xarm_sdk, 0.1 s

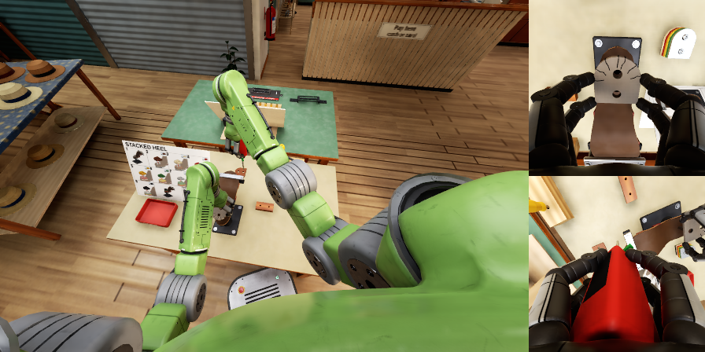R 572 -63 331, 0 0 -100, -68 73 0, 20, tips 20 -18 146, 18 18 145, -18 17 145, -18 -18 145. L 425 74 167, 0 0 -100, 43 90 0, 54, tips 19 35 146, 18 -35 146, -18 -35 146, -18 35 146. Base. Camera 102 -20 859, 52 -16 -84, -28 -96 0
right.set_servo_cartesian([572.0, -62.6, 331.1, 179.9, -0.1, -136.8])
right.set_gripper_position(134)
right.move_thumb(19.7, -17.8, 145.6)
right.move_index(18.4, 18.0, 145.3)
right.move_middle(-18.4, 17.0, 145.1)
right.move_ring(-18.4, -17.9, 145.5)
left.set_servo_cartesian([424.8, 74.2, 167.2, 180.0, 0.1, 154.5])
left.set_gripper_position(362)
left.move_thumb(18.6, 35.0, 146.2)
left.move_index(18.4, -34.7, 146.0)
left.move_middle(-18.4, -35.3, 146.1)
left.move_ring(-18.4, 34.8, 146.1)
base.move(0.0, 0.0, 0.0)

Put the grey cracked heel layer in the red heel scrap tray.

right.set_servo_cartesian([571.8, -62.4, 332.2, 179.9, -0.1, -136.8])
right.set_gripper_position(34)
right.move_thumb(18.5, 4.0, 135.7)
right.move_index(18.4, -14.9, 128.3)
right.move_middle(-18.4, -14.9, 128.1)
right.move_ring(-18.4, 14.2, 129.3)
left.set_servo_cartesian([424.9, 74.6, 177.5, 180.0, 0.1, 154.5])
left.set_gripper_position(262)
left.move_thumb(18.5, 26.2, 144.9)
left.move_index(18.4, -21.6, 143.7)
left.move_middle(-18.4, -22.6, 144.1)
left.move_ring(-18.4, 22.2, 144.1)
base.move(-0.1, 0.2, 0.0)
